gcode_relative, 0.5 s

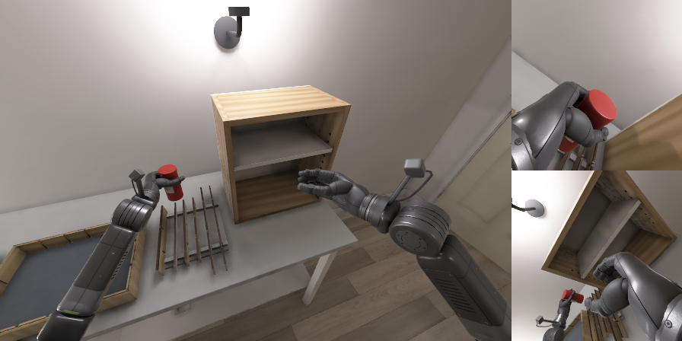R 418 -117 341, 23 97 -7, 94 -24 -25, 44, tips 15 17 124, 20 76 125, 4 76 125, -13 77 122, -27 79 110. L 598 288 210, 77 -56 -30, -58 -81 0, 29, tips 15 -18 124, 20 -62 125, 4 -60 125, -12 -69 122, -28 -75 109. Base. Head 0 38. Camera 78 0 641, 79 0 -62, 0 -100 0

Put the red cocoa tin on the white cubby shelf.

T1 G91 G1 X-0.2 Y-0.3 Z0.0
T2 G91 G1 X-39.2 Y-61.2 Z72.6 A0.0 B-0.2 C-1.1 S13.7
T2 M100 (ring) 0.1 1.2 0.3
